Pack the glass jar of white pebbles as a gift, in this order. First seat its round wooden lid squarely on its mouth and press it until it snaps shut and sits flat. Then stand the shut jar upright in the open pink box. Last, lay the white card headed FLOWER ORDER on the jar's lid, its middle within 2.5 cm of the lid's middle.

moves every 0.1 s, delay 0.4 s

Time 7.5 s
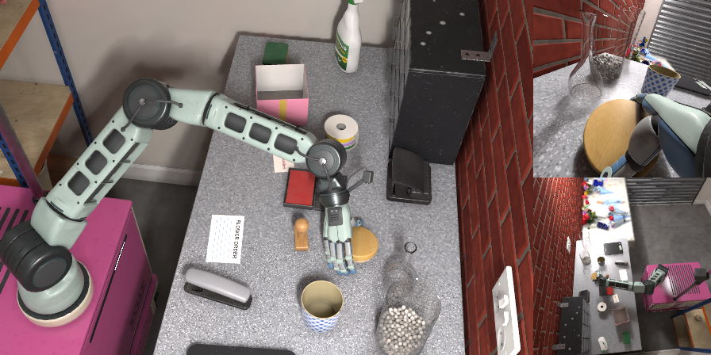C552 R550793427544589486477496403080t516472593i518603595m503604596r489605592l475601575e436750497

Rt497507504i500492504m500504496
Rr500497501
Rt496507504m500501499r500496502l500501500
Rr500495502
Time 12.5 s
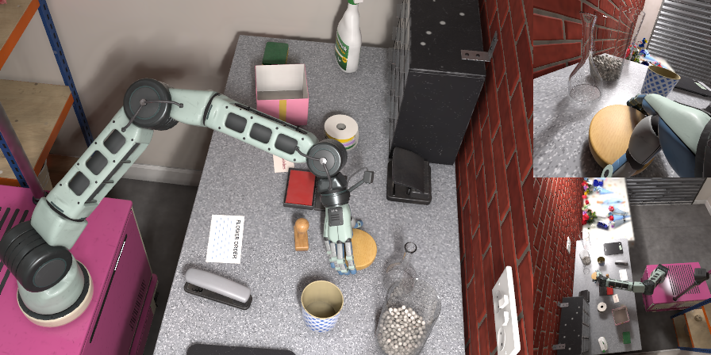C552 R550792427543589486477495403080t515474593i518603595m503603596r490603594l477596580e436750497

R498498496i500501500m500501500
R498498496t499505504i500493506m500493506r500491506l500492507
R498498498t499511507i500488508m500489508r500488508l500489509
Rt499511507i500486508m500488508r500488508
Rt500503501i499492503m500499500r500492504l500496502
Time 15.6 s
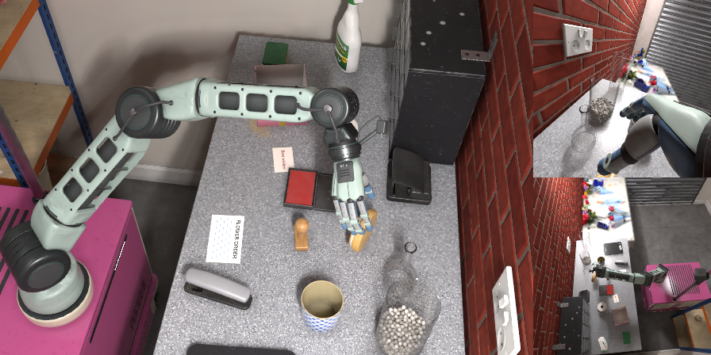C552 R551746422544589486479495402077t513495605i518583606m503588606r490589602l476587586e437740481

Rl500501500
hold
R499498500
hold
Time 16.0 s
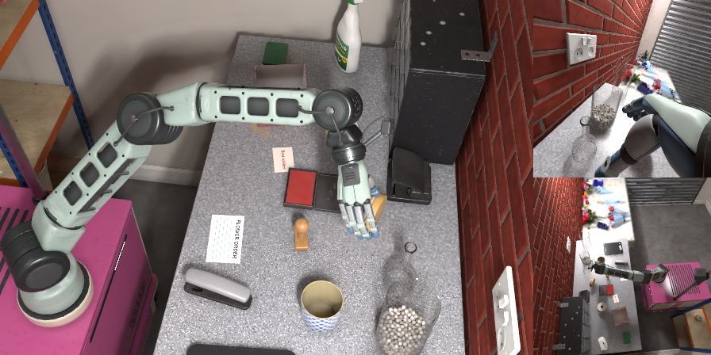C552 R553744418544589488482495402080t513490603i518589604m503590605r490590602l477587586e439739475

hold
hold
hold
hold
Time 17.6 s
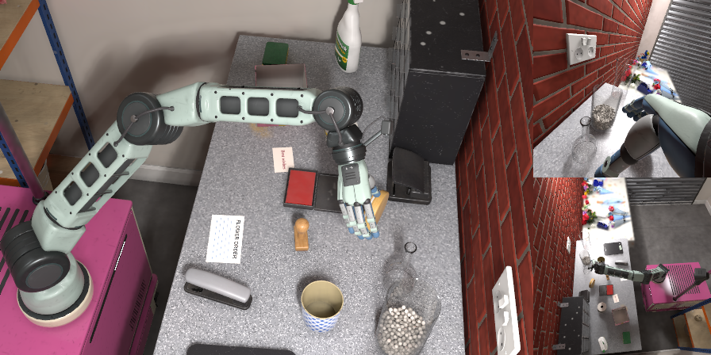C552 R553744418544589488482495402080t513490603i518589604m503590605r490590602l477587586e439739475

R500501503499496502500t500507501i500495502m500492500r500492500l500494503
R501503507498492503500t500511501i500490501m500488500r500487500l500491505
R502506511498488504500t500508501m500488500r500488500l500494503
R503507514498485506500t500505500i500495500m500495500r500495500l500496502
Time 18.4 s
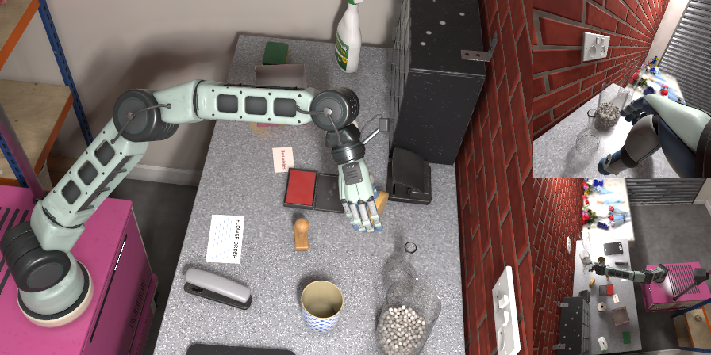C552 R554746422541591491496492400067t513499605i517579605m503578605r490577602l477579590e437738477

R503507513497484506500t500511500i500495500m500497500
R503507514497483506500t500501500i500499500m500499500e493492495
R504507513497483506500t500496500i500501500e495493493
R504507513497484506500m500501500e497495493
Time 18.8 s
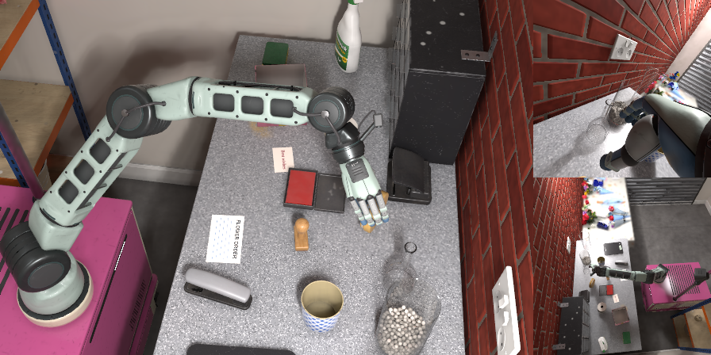C552 R556750428533594496523488403060t513503605i517576606m503576605r490577602l477577591e434735478

R504507514497484506500e498496494
R504507514497483506500e500499497
R503508514497483507500e502502501
R503508515497484507500e503503502
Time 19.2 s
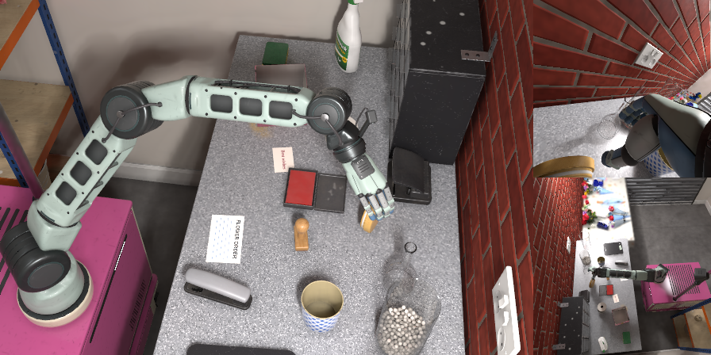C552 R558754434524597498547487413057t513506605i517575606m503575605r490577602l477577591e431732476

R504508515497484506500e504504502
R504507514497484506500e505505501
R503505511498487505500e505504501
R502503508499491503500e503503501
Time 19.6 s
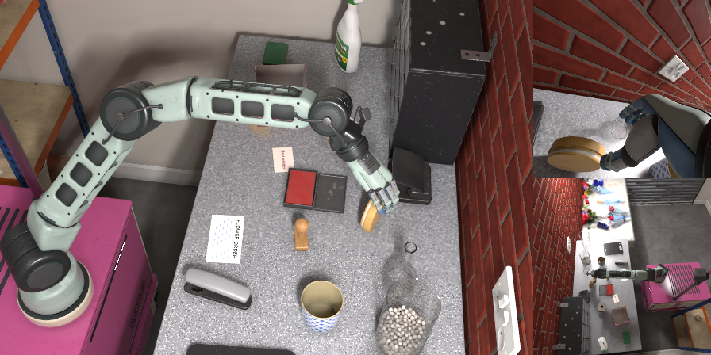C552 R559758440514599498569489428060t513503605i517576606m503575605r490577602l477577591e431732475

R500502504
R499500501
R499498500500500500500
hold
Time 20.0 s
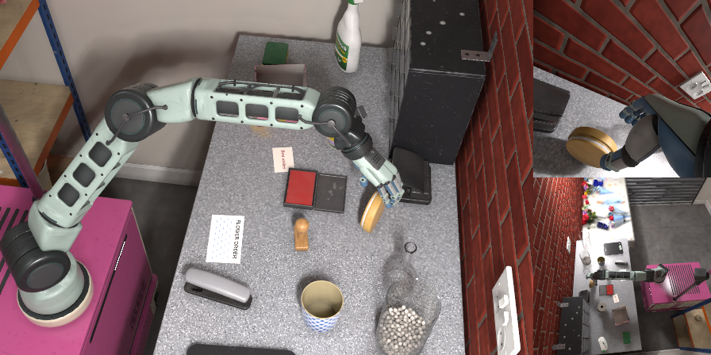C552 R561761446507600497583492445060t513503605i517576606m503575605r490577602l477577591e433734476

R499501500500499500500t500503500i500497500m500496500r500495500l500497501
R499508500500498500500i500496500
R499516500500497500500t500503500m500495500r500495500l500495501
R499521501500497500500t500503500i500496500r500497500
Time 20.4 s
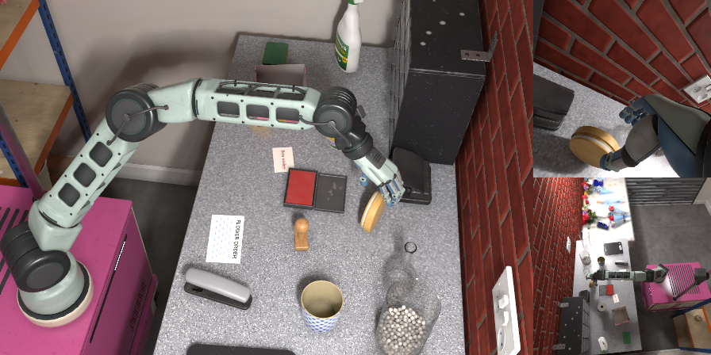C552 R561762446506600496584493447060t513503605i517576606m503575605r490577602l477577591e433734476

R499524501500497500500t500503500
R499522500i500499500
R499516499t500507500i500497500m500497500
R499508499t500501500i500499500m500499500
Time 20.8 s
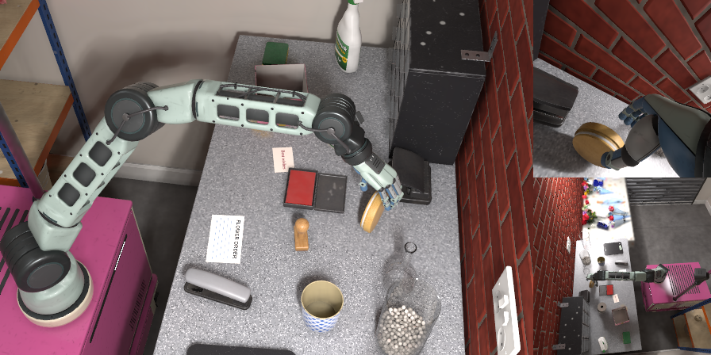C552 R561767446506600497586493450053t513506605i517572606m503571605r490572602l477573592e433734477

R499502500t500506499i500496499m500498499
Rt500498500i500501500m500501500
Rt500503500i500496500m500496500r500496500l500497500
Rt500504500i500495500m500495500r500495500
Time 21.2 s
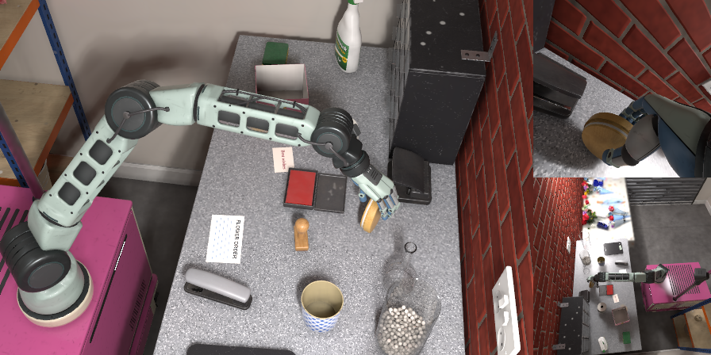C552 R562776447506600497587493452046t513511605i517569606m503569605r490570602l477572592e432734479

Rt500504500i500495500m500495500r500495500l500497500
Rt500504500i500495500m500495500r500495500l500497500
Rt500504500i500495500m500495500r500495500
Rt500504500i500495500m500495500r500495500l500497500
Rt500504500i500495500m500495500r500495500l500497500
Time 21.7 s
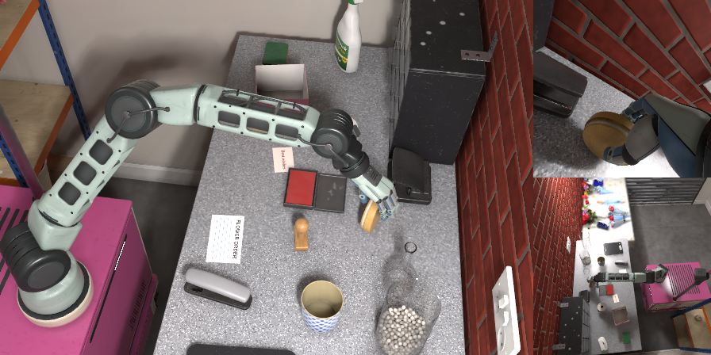C552 R562776447506600497587493452039t513513605i517565605m504566605r490567602l477569592e432734479

Rt500505500i500495500m500495500r500495500
Ri500495500m500495500r500495500l500497500
Rt499500500i500499500m500495500r500495500l500497500
Rt500504499i500498500m500499500r500493500l500493500
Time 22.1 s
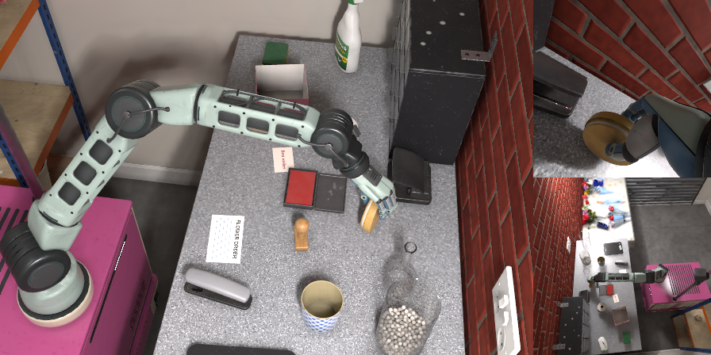C552 R562776447506600497587493452029t513518605i517559605m504560605r490561602l477566592e432734479

Rt500511497i500496498m500499499l500489500
Rt501517496i500493498m500499499r500497500
Rt501517495i500492497m500497498r500498499
Ri500491498r500497499
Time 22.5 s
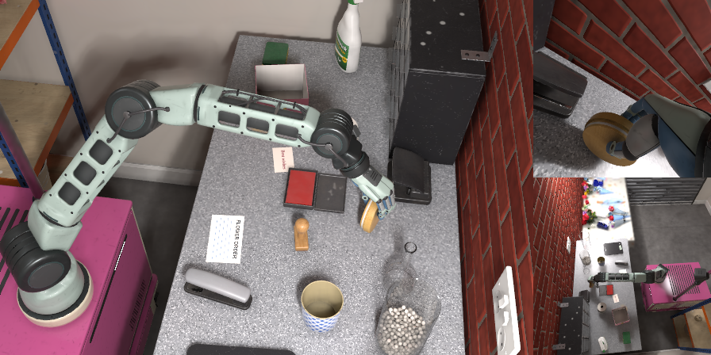C552 R562776447506600497587493452023t513520605i517555606m504555606r490555602l477562592e432734479

hold
Rt499515496
hold
hold
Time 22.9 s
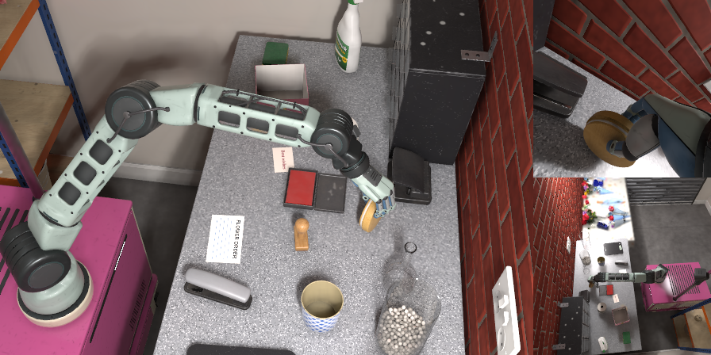C552 R562776447506600497587493452021t514522605i517555605m503555605r490553603l477552592e432734479

R497495497499501498500
R496492494497503496500
R494494490495506493500
R493499485492509491500
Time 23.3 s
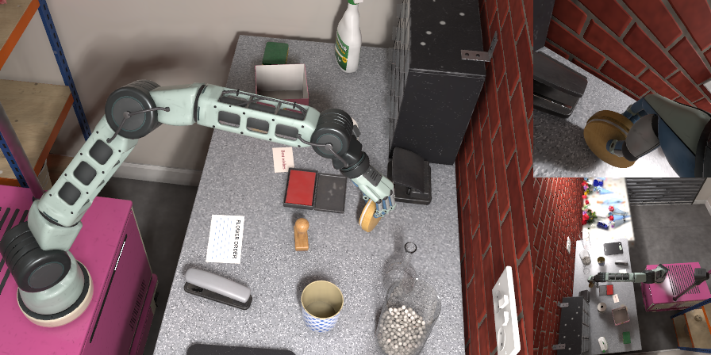C552 R562776447506600497587493452021t514522604i518556606m503555605r489553602l477552592e432734479

R491501483491510489500e490507526
R491501482490510488500
R491500481490510488500
R491501482490510488500t498515495r500497499
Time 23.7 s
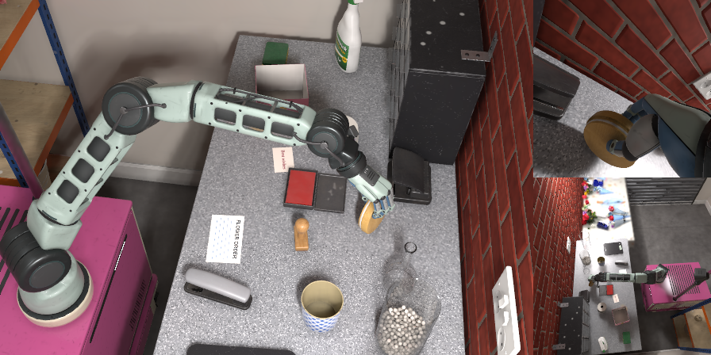C552 R561775444512599492584486448021t514522604i518555606m503555605r489553602l477552592e430734482

R491501483491510489500
R492501485492509490500
R494503489494506493500
R496506494497503496500
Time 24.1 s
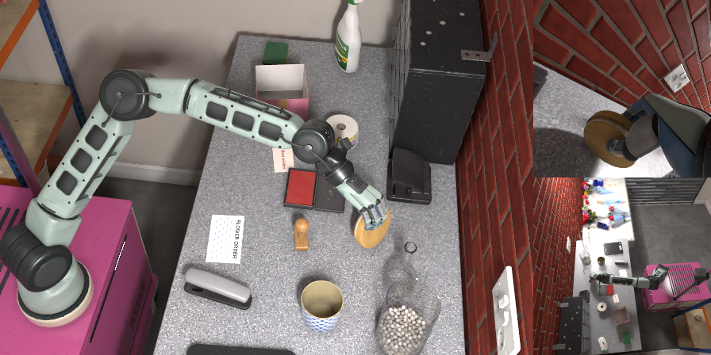C552 R558776436526594476571465439021t514522604i518555606m503555605r489553602l477552592e427739495

hold
hold
hold
Rt499508499i500496499m500499500r500498499
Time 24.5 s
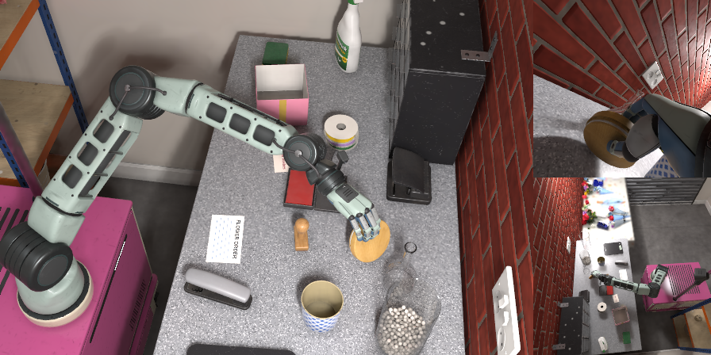C552 R555777429534586462557449436021t513521604i518555606m503555605r489553602l477552592e428750507

Rt500500501i500499500m500499500r500499500
Rt500499500i500502500m500502500r500502500l500502500
Rt500498499i500503500m500503500r500503500l500503500
Rt500497499i500504500m500505500r500505500l500505500
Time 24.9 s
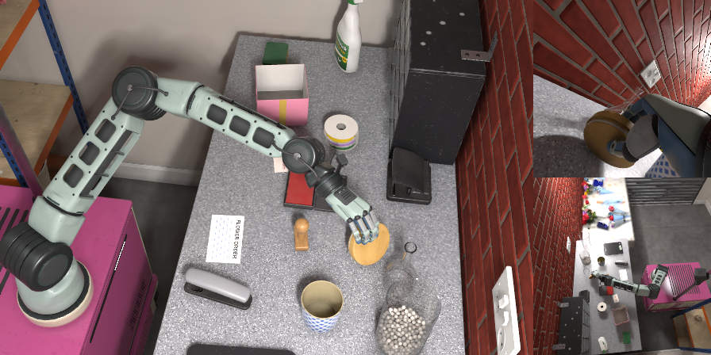C552 R555778428535585461556447436021t513521604i518555606m503555605r489553602l477552592e428752508

Rt500493499i500509499m500508500r500512500l500509500
Rt500494500i500508500m500508500r500510500l500511500
Rt499496500r500508500l500510500
Rl500507499
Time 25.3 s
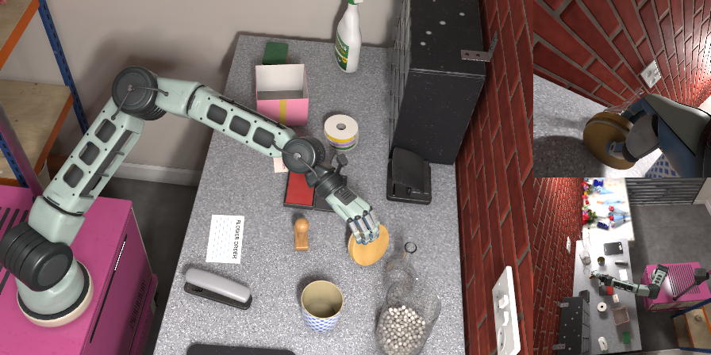C552 R555778428535585461556447436025t513519604i518557606m503557605r489555602l477554592e428752508

hold
R498500501t500493501i500507500m500508501r500508500l500508499
R495502503t500485501i500516500m500516501r500515500l500514497
R493503504t500478499i500519500m500522500r500522500l500518494
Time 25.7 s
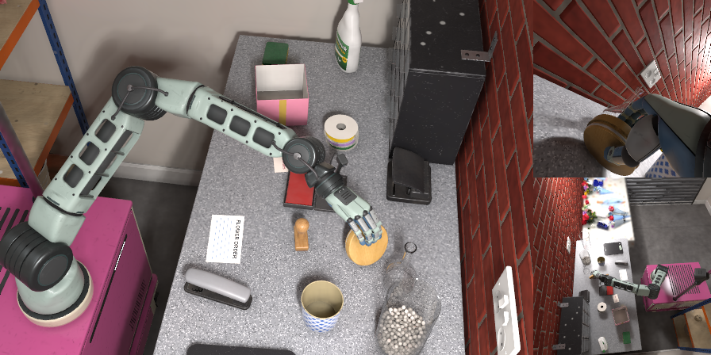C552 R555778428535585461556447436040t513512604i518566606m503565605r489566602l477566592e428752508

R493503504m500517499
R493504505i500509498m500510499
R493503506l500503499
R493503505
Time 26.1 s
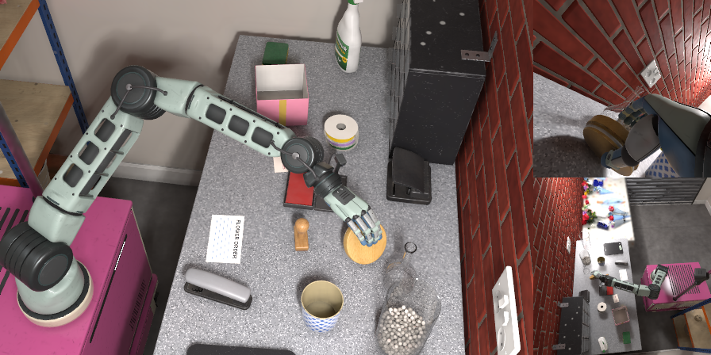C552 R554779429535585461556447436062t513502605i518577606m503576606r489577603l477577590e427752509

R493503504
R493504505500500501500
R493504505501500501500
R493505505502500502500
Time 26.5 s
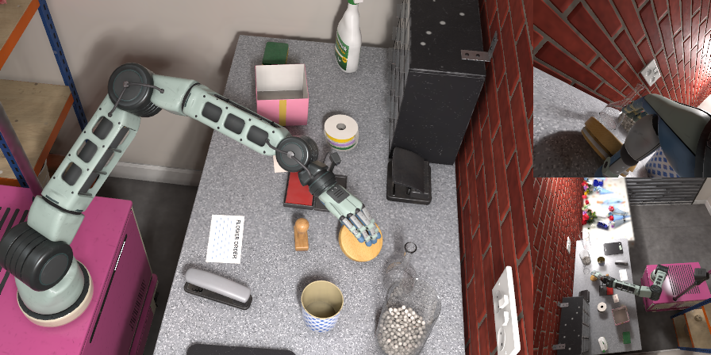C552 R551781432535585461556447436080t513489603i518589604m503589605r489589603l477588586e425753512

R494505505502500502500
R494505505502500502500
R494505505503500502500
R495499505t500494497i500506497m500506497r501507496l500505496
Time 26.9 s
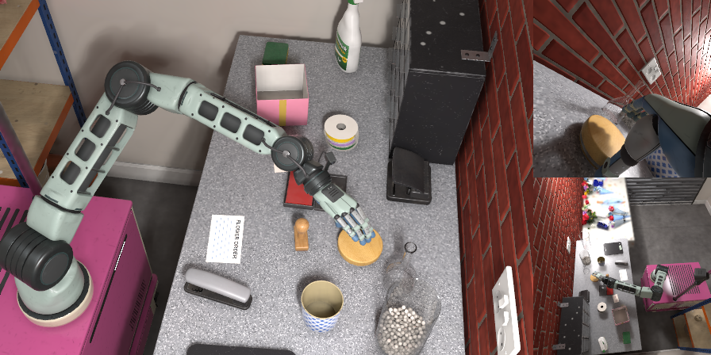C552 R548783434534586461557448436080t513489603i518589604m503590605r489589603l477588586e423753514

R495490504
R496482503502502500500t500493496i500508495m500508495r500507495l500507495
R497476502504506498500t500489494i500513491m500510493r500510493l499509492
R497475501505509496500t500486490i500515489m500513491r500513491l498511490
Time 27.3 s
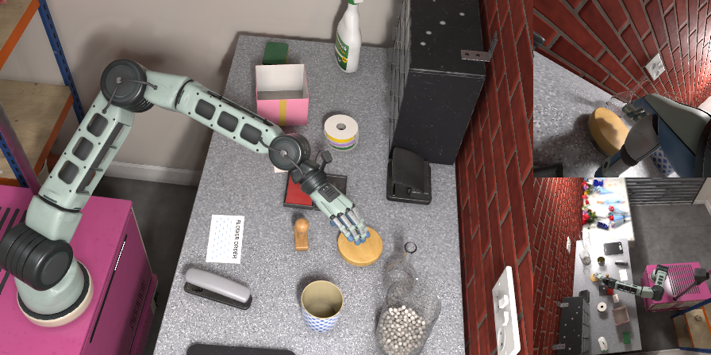C552 R546786436532588465558453434080t513489603i518589604m503590605r489590603l477588586e421752514

R497479500507512495500i500512491m500511492
R497484498509514495500t500494494m500508494r500508494
R497491497509514495500t500498496l499503496
R497494497508514495500t500499498l499503497
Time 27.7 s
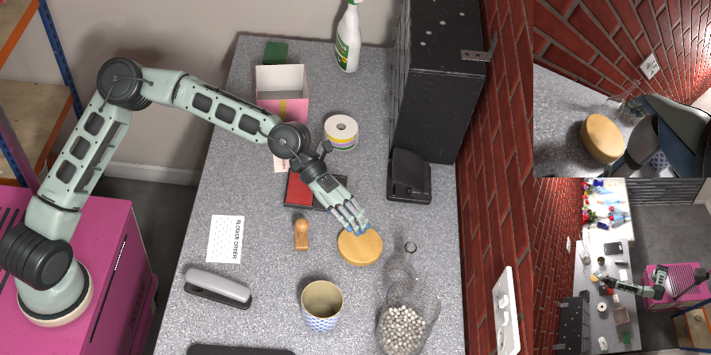C552 R545778438531589466553454429080t513478598i518601597m503600598r489600596l476597578e419750514

R497495497508514495500r500501499
R497495496509514494500e509504495
R497496497509514494500
R497496497509514495500
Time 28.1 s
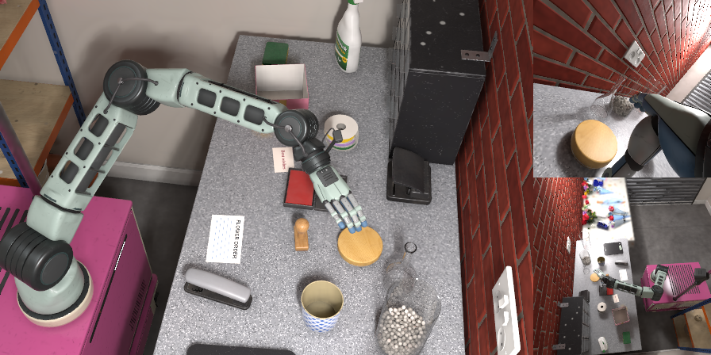C552 R544773437532590471534461414080t513469589i518610590m503610591r490611588l475603572e422753514

R497496497509514495500
R497495497509514495500
R497495497508514495500
R497496496508514495500
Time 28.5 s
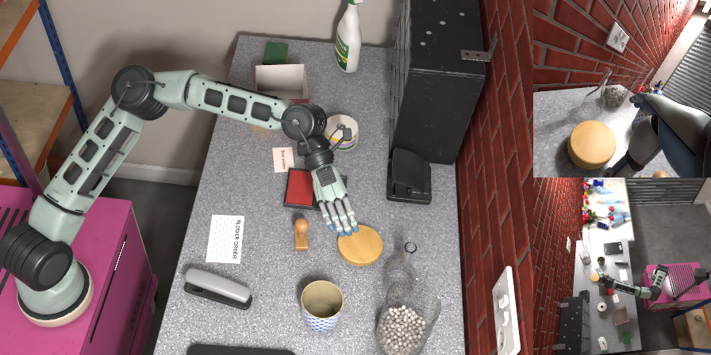C552 R543771436534591476511471405080t513469589i518610590m503611591r490611588l474605570e427756513

R497496496509513495500
R497496497508511495500
R497496498505509496500
R498497498503506498500
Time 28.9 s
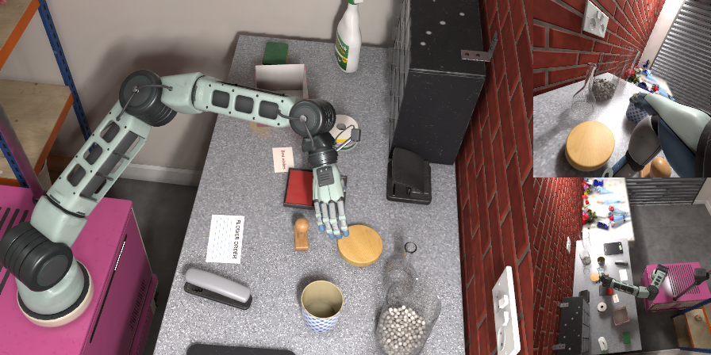C552 R542770435536591481488484402080t513469589i518610590m503611591r490611588l474605570e432757510

hold
hold
hold
R503505498t500501502i500499501m500499501r500496503l501498503
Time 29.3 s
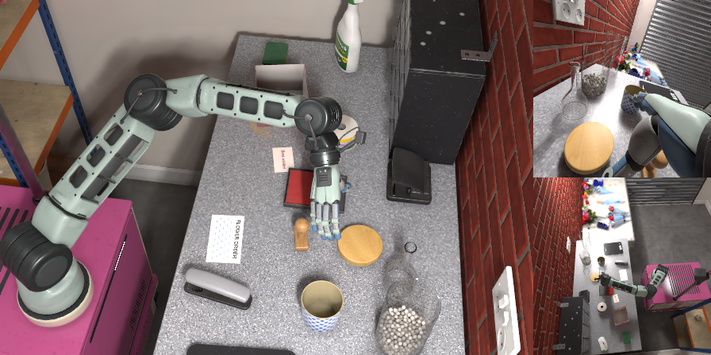C552 R542769434539590483472495404080t513469589i518610590m503611591r490611588l474605570e435757506

R509513495t500505504i500496502m500498501
R515522491t500502502i500499501m500499500
R519528489t500504503i500497502m500498501
R518529490t500500501m500497502l500499501
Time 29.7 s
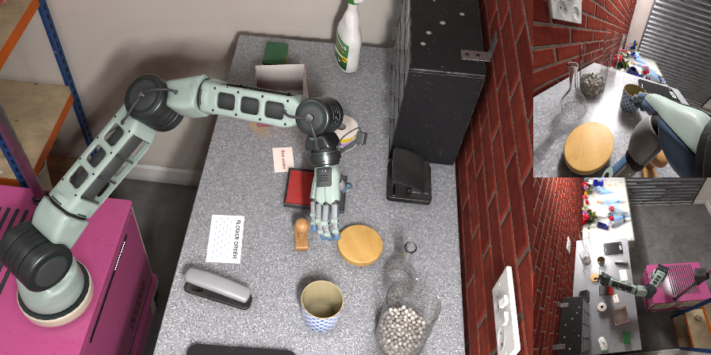C552 R542769434539590484471495404080t513469589i518610590m503611591r490611588l474605570e435757506

R513526493t500501501i500499501m500499501
R508522496t500505503i500497502m500498501
R505520497t500500499i500500501m500501500
R503516498t500504502i500497502m500498501
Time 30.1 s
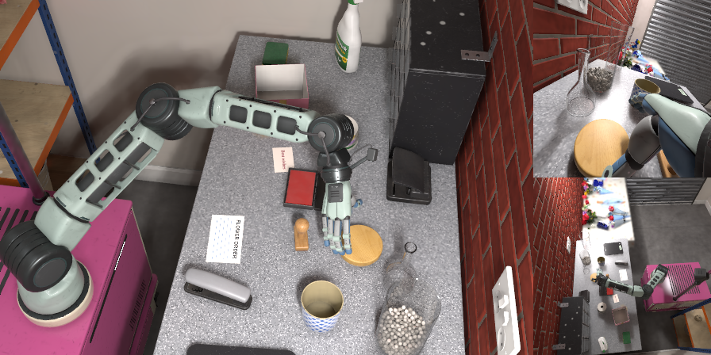C552 R549780430539591484471495404080t513473592i518607592m503609592r490607591l475603572e441762504

R501513499t500497498i500501500m500500501
R499507500
R499502500
hold
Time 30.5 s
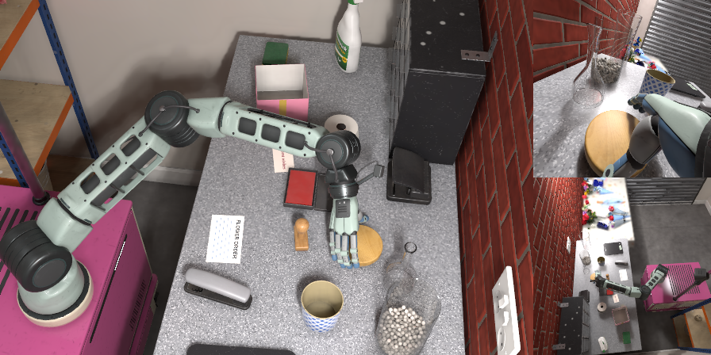C552 R553790429539590484471495404080t513475594i518606593m503607593r490607591l475602573e445768503

Rt500502502i500494504m500495503r500496503l501498502
Rt500508506i500486509m500488508r500488508l501491508
Rt500511507i500486509m500488508r500489508l501491508
Rt500507505i500488507m500488507r500489507l501492507
Rt500499499i500496501m500502498r500496503
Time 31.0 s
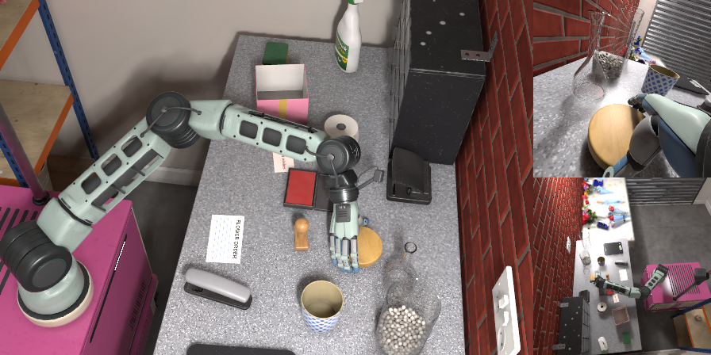C552 R553793429539590484471495404080t513472592i518606593m503607594r490607591l475602573e446770504

Rt500500499i499494501
Rt500501500i499496501l500499501
R499500500t500507504i499495503m500497502r500495502l500496503
hold
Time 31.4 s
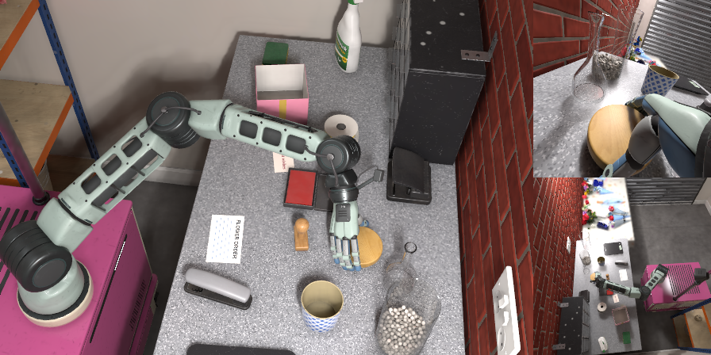C552 R553792428539590484471495404080t513478597i518599600m503596602r490596599l476594581e446770504

Rt499505502
Rt500504502i499492503m500497502r500494502l500497502
Rt500503501
Rr499495501
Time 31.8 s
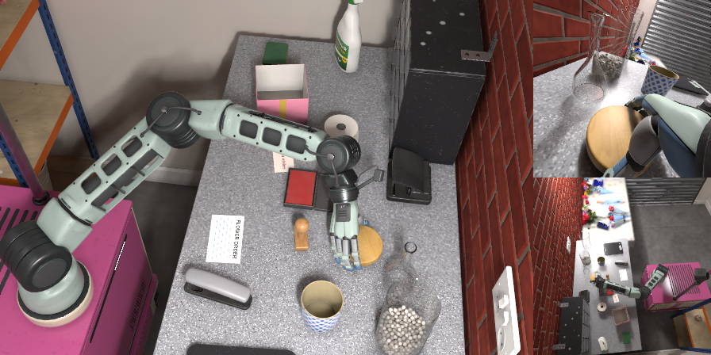C552 R553792429539590484471495404080t513479597i518596600m503599599r490594600l476591583e446770504

Rt500504501i499492503m500497501r499494501l500498501
hold
R500500500
R500493500
R500485501t500504502i500491504
R499481500t500505502m501497501
R499482499t500506503i500490504
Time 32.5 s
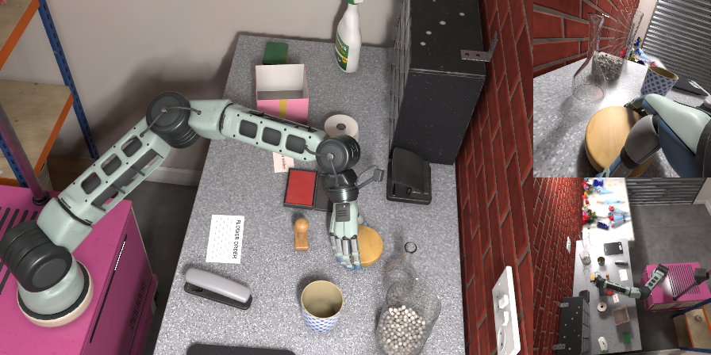C552 R553792428539590483471495404080t513484599i518594602m503593603r490590601l477585587e446770504

R499488499t499507502m501496501r501497501
Rt499510503i499494502m500493502r501496501l500499501
Rt498511503i499493502m500491503l500498501
Rt498511503m500490503r501495501
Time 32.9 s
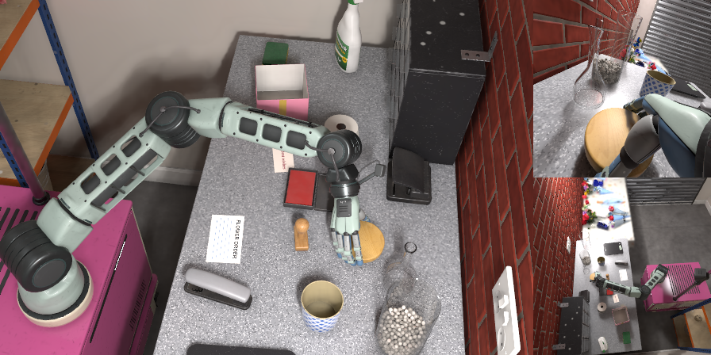C552 R553787429539590484471495404080t513484600i518593603m503592604r489588602l477585587e446768502

R499497500t498513503i500494501m501488502r501494501
R498492499500499499500
R497485498499498498500t498511502i500499500
R497477497499496497500t497509502i500502500m501491501r501495501
